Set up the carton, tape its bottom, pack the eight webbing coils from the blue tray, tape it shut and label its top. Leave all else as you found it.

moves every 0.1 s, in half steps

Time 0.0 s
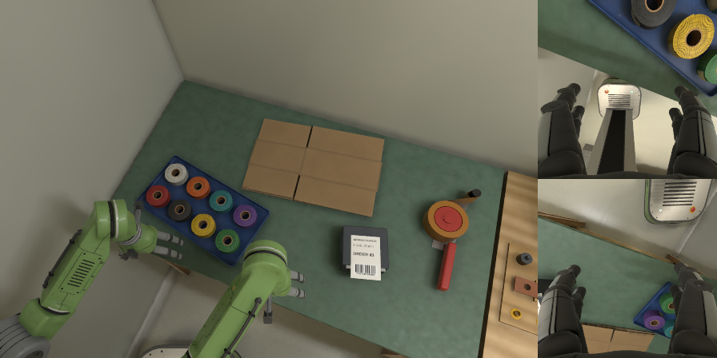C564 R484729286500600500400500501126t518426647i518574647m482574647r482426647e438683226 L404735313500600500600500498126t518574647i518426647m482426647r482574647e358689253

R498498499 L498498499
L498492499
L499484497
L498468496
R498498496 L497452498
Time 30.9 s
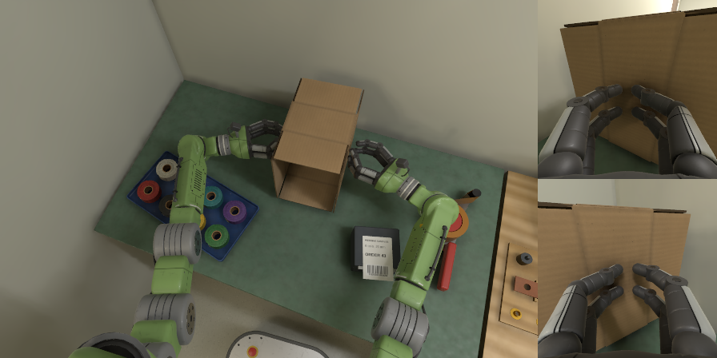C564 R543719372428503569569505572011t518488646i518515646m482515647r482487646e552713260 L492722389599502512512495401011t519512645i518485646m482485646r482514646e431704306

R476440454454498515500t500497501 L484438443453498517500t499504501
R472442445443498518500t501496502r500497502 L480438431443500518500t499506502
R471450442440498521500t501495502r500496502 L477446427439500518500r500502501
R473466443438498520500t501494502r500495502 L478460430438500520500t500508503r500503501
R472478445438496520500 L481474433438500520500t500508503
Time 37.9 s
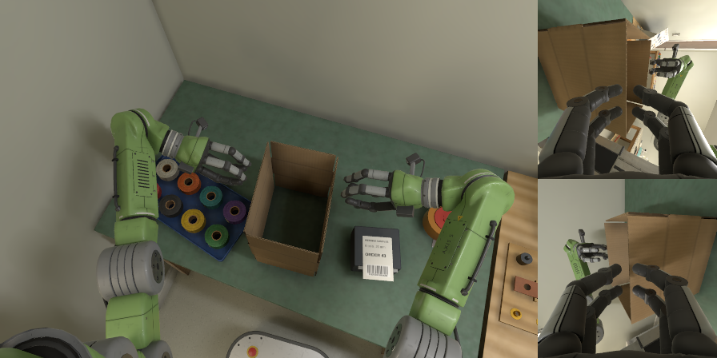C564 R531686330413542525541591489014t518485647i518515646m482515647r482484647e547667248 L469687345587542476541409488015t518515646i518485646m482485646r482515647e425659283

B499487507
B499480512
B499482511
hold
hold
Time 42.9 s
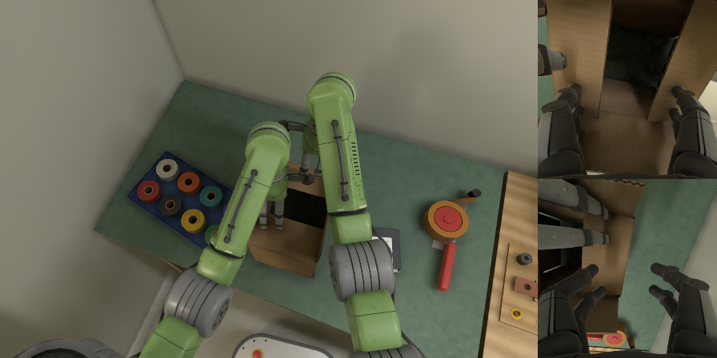C564 R512693359489599509515492599072t519453647i518541647m482541647r482460647e526659281 L488707336500600500486500401126t518570648i518427647m482425646r482573646e454667270

R581416463509514528500 L499530495500500500500t501499500m500503500
R598444450507508536500 L499528497t501501500m500503501
R605470442505502540500 L500526496t501502499
R589486450502500536500t500501500 L500524496t500503499i500499499m500502501
R562490464501498526500 L499522495t500503499
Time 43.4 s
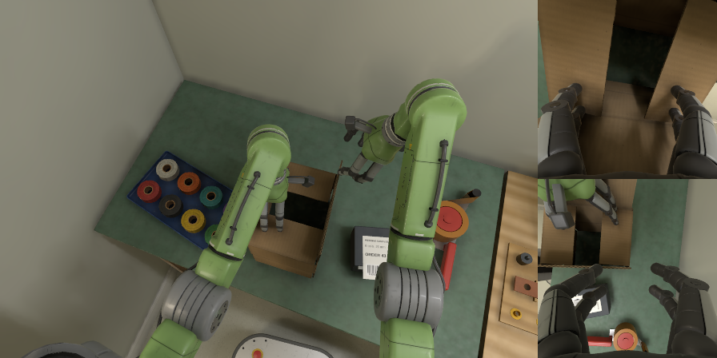C564 R533680348464592518524491597066t519458647i518541647m482541647r482460647e545660270 L488710336501600500486500401125t519569648i518428647m482427646r482573646e454667269

R531494483499498513500 Lt500503499
R508498493 Lt500504499
hold
Li500498500m500500501
R498498499 Lt500502500
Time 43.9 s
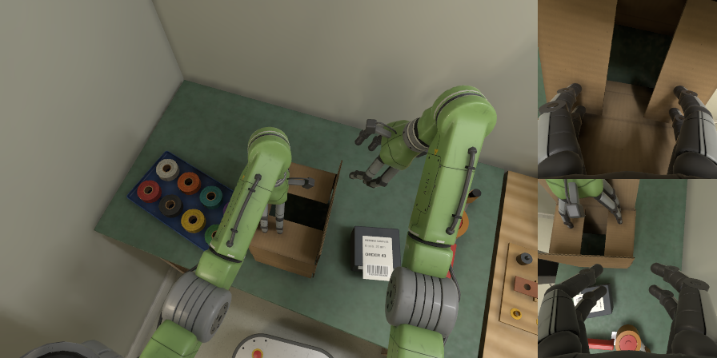C564 R538679345456588517524493597066t519459647i518541647m482541647r482460647e548659268 L488711336500600501486501401126t518573647i518428646m482428647r482574646e454668269

Lr500499501
R499506495501502503500
R496522486500504507500 L499510495
R493542475498506515500e503530467 L501512494498502499500t501501499e500508500
R490560465499508522500e502546453 L503512490498506499500m500499499r500499500
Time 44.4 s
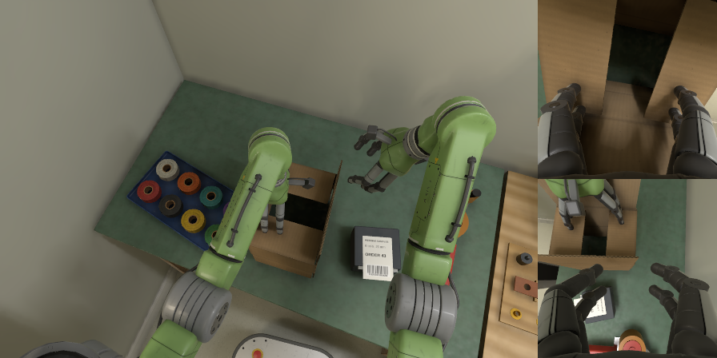C564 R538684343452586518527495596066t519459647i518541647m482541647r482460647e548663264 L488711335500600500486500401126t519573647i518426647m482428647r482573647e454668269

R488568461499510525500e499554446 L506512490
R483562465499508522500e495554453 L505512491499504497500t500501499
R473538480500506516500 L502512492499504497500t499499500i500501500
R460516498 L500512493500502496500i500502500m500501500
R453504510 L499514495499502495500
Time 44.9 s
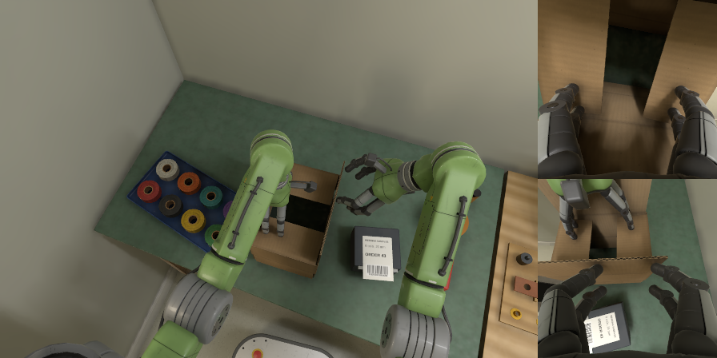C564 R532696337440577522533500594066t519459647i518541647m482541647r482460647e547674254 L489712334501600500482500402126t519574646i518425646m482426646r482572647e454670268

R451504513 L498516496498500492500i500503501r500501500
R451510513499500497500 L499516497498500492500i500503501m500502501
R451518513498500492500 L500516496498500492500
R452526512494502483500 L500516496498500492500i500502501
R455534511492502474500 L500516496498500492500i500501501m500504502
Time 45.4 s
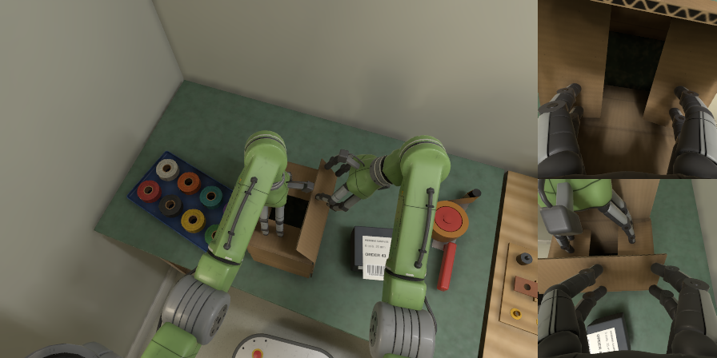C564 R520699340444581519533500595066t519459646i518541647m482541647r482460647e541675257 L489713334506600499482500402126t518573646i518427646m482425645r482574646e453671268

R460540509492502474500 L499516497
R467542509494502478500 Li500499500m500505502
R476538505495500485500 Lr500497501
R486534501 L500510496m500506503
R494528499 Lr500497501
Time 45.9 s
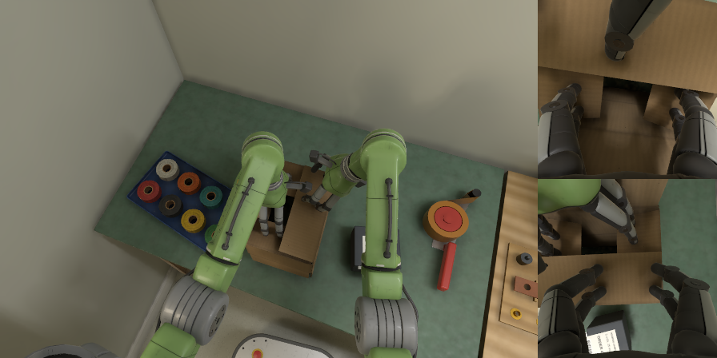C564 R514706342457589515533500594066t519459647i518541647m482541646r482459646e536675260 L489714334507600499482500402126t518573646i518427647m482425646r482574646e452671268

R497520498
Lm500506502
Rr500500501 Lm500507502r500497501
hold
L501498494502500497500t500493501i500505500m500507501r500493501
L503476490509502496500t500488501i500511500m500511500r500488501
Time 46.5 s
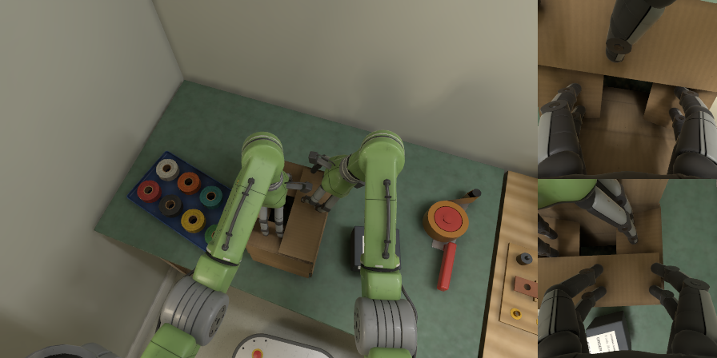C564 R514707342458589515533500594066t519459647i518541647m482541646r482459646e536675260 L489713334508600499481501402126t518572646i518428647m482428647r482573646e452671268

Rr500500501 L508442486520508498500t500488500i500511499m500511499r500487500
L511408481530512501500t500491499i500511499m500511499r500488500
L511390476534518501500t500495500i500511500m500511500r500489500
Rm500501501 L508396474532524505500t500496500i500512500m500512500r500488500
R500516496 L500420472529534510500t500496500i500513500m500513500r500488500
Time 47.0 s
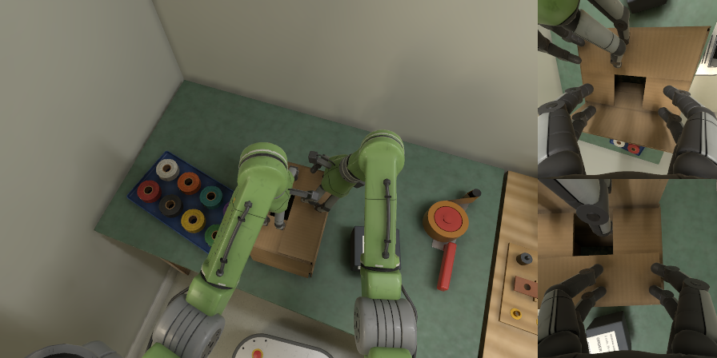C564 R513707342457589515533500594066t519459647i518541647m482541646r482459646e536675260 L492691330508597523468525408095t518557647i518446647m482446647r482555647e451668258

R503516495 L492450470524546514500t500494500i500512500m500512500r500488500
R506516494 L486472469521554519500t500492500i500505500m500505500r500495500
R506518494 L483478469520558521500t500491500i500505500m500505500r500495500
R507518495 L481480468520558521500t500491500r500496500
R507520495 L481480468519558520500t500502500i500502500m500502500r500498500
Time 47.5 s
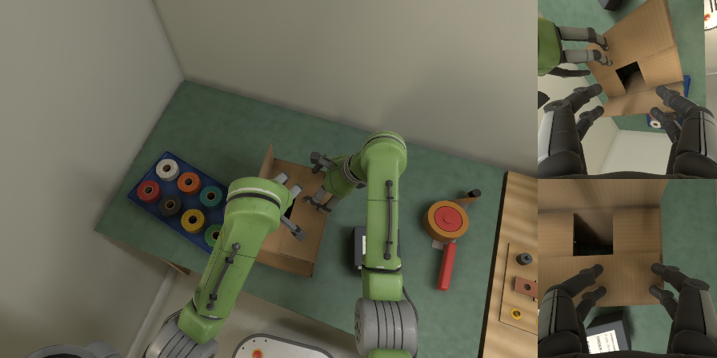C564 R514707342457589515533500594066t519459647i518541647m482541647r482459646e536675260 L488681322509591540426533441073t518546647i518458646m482457647r482543647e447673250

R506520494r500500502 L477486468518558522500t500491500i500519498m500519498r500481498
R506520494 L467496469516556525500t500499500i500501500m500501500r500499500
Re501508494 L457504471515556527500t500496500e468522459
Re501506494 L452506470515556527500t500499500m500492501e462514450
Rr500499501 L452508470515558527500
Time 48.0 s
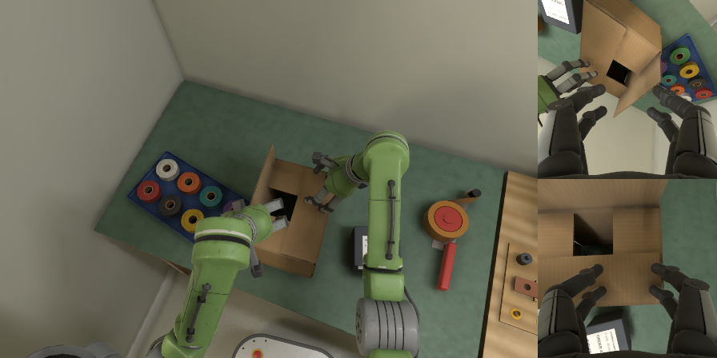C564 R515707342457589515533500594066t519459647i518541647m482541647r482459647e536675260 L479680314513587548402520492066t518542647i518461646m482460647r482540647e439680240

L452508470514558529500
Rm500501500 L461518475511550525500
L477534480508536518500
L494552487503520511500
L509568492501508505500
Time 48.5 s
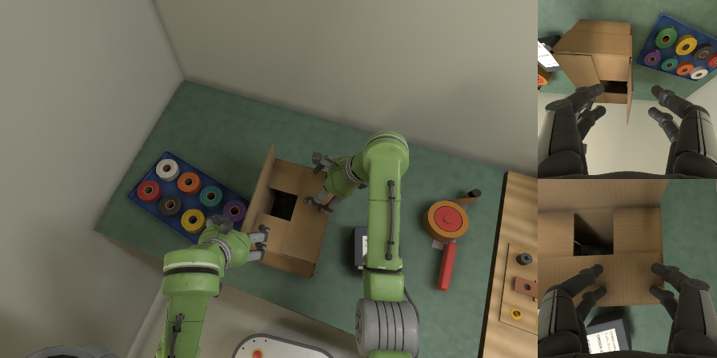C564 R515707342457589515533500594066t519459647i518541647m482541646r482460646e536675259 L471687308517585551405501530066t518541647i518459646m482459647r482541647e434689230

L525564493
Rr500498501 L536542489
L546524485498500499500
Rm500500501 L551516483
L553520484
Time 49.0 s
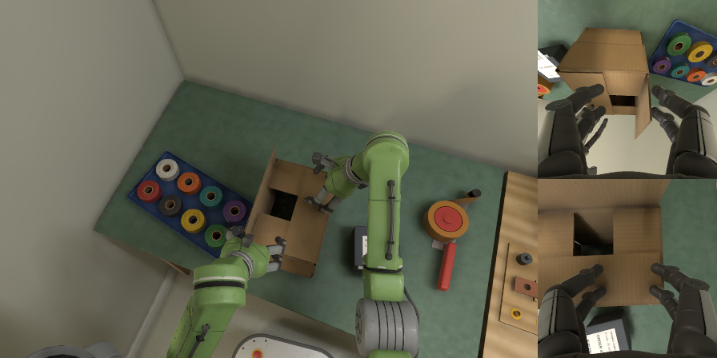C564 R515707342457589515533500594066t519459647i518541647m482541646r482459646e536675259 L480697305516585551405500531066t518541647i518459646m482459647r482544647e431694229

L550530485r500496500
L542542487r500492500
L534552489r500487501
R498518499r500498502 L525558493r500485501
R498516499r500497502 L514558496r500485501
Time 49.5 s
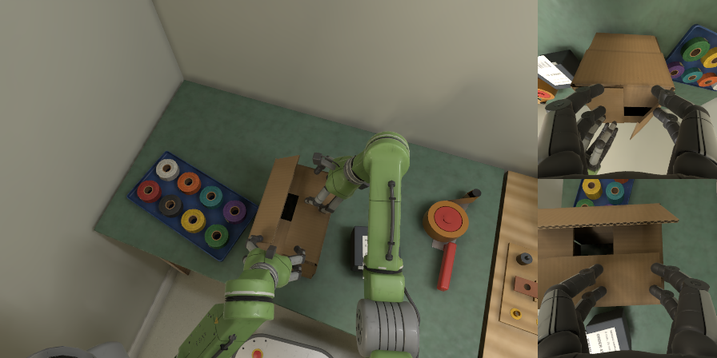C564 R516707341458589515533500594066t519459647i518541647m482541647r482459646e536675259 L489706302516584552405499531065t518541647i518459646m482459647r482547646e429696230

R498514499 L507550500r500486500
L502534501r500487500
L501520503
Rr500497501
L499516502
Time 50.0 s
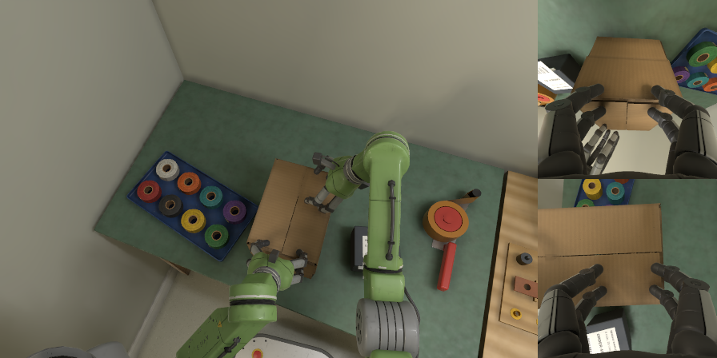C564 R516707341458589515533500594066t519459647i518541647m482541647r482460647e536675260 L490712301517584552405500531065t518541647i518459646m482460646r482540646e427698228

Rm500499500r500496501
hold
R501510498t500506500i500494500m500495500r500505500 Lr500493500
R502504497t500511500i500489500m500489500r500511500 Lr500493501
R515494495501498498500t500512500i500488500m500488500r500512500 Lm500499501
R534484489502490497500t500505500i500495500m500489500r500506500 Lr500494501
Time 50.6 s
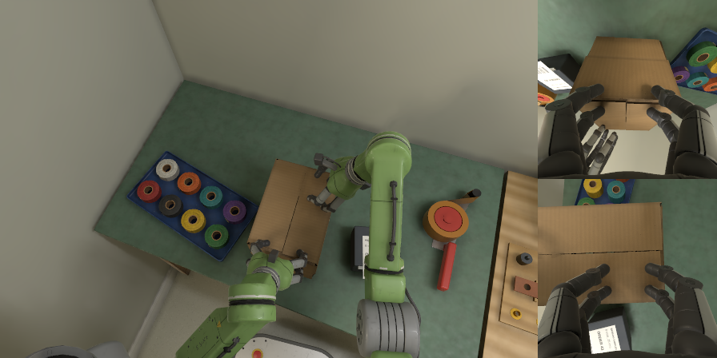C564 R517706340458590514531499595045t519470647i518531647m482532647r482469647e537675259 L490712301517584552405500531065t518541647i518459646m482458646r482538646e427698228

R559486481504478493500t500504500i500495500r500505500 Lr500496501
R583502472506464490500t500503499i500495499m500496499r500505499 Lm500501501
R602518466506454485500t500508498i500489498m500491497r500511497 Lr500498501
R610530464505450482500t500501500i500499500m500499500r500501500 Lm500502500
R611536463505448482500e532494493 Lr500499501
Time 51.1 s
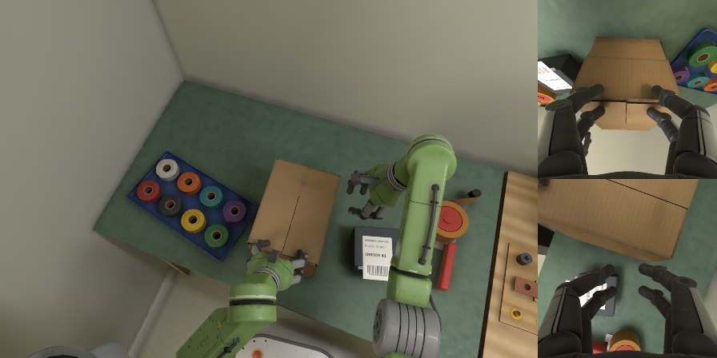C564 R541709332465594506495492600034t519475646i518524646m482525646r482476646e544673258 L490712301517584552405500531065t518541647i518459646m482458647r482538646e427698228

R610540462505446482500e529492489
R607542462506444481500e526490487 Lr500499501e501502498
R605546461506444481500t500499500m500501500r500499500e524500486 Lr500499501
R604546463508444482500e522510485 Lr500500501
R606546464509444480500
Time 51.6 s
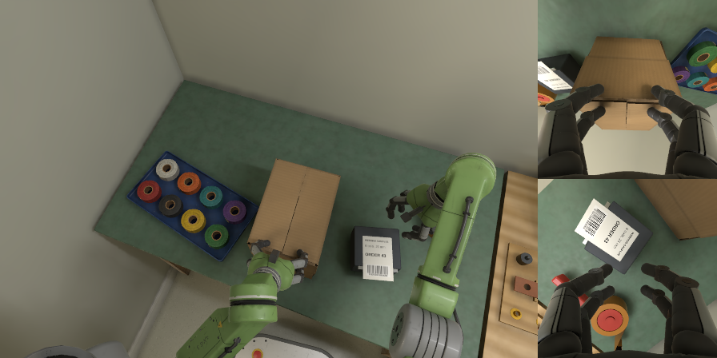C564 R570721321479598498446490583039t519472646i518527646m482528647r482472647e551672254 L490712301517584552405500531065t518541647i518459646m482459646r482539646e427697228

R605546461507444479500 Lm500501501
R605546461507444479500 Lr500501502
R602544464506446481500 Lm500501501
R599540464508448482500
R583532472507458483500 Lr500501501
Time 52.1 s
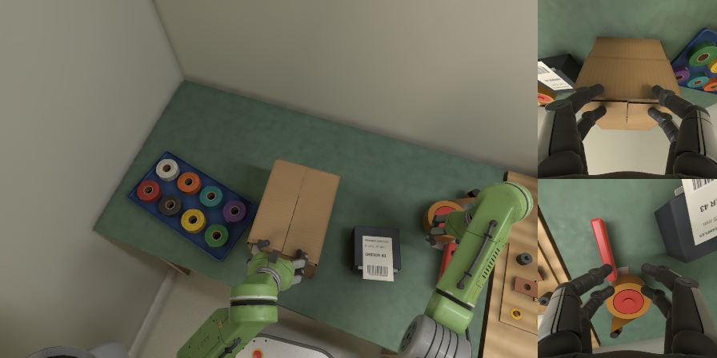C564 R597732311496600499412497548039t519472646i518527646m482528647r482472647e557683250 L490712301517584552405500531065t518541647i518459646m482460647r482540647e427698228

R557522482504470489500
R530512492502482492500 Lr500501501
R511504497 Lm500499501
Lm500498501
hold
